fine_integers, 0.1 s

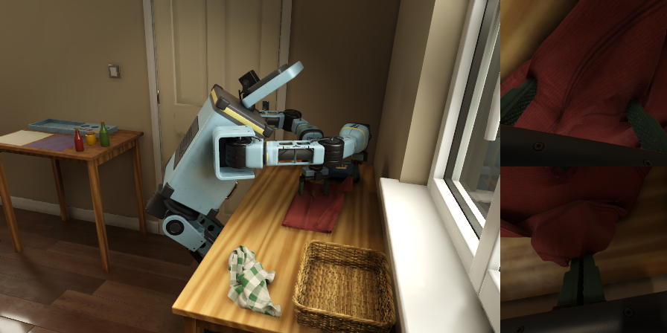R 624 -75 885, 0 -1 -100, 39 92 -1, 3. L 454 -33 788, 0 0 -100, 99 10 0, 110. Base. Camera -90 -1488 1508, 15 92 -37, 99 -15 3
62410,-7458,88470,-6290,-30753,113,325,45353,-3267,78821,-21029,-23299,-3,10979,0,0,0

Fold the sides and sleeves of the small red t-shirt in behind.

62446,-7459,88479,-6275,-30759,119,0,45428,-3201,79821,-21012,-23320,0,11000,-14,-9,1
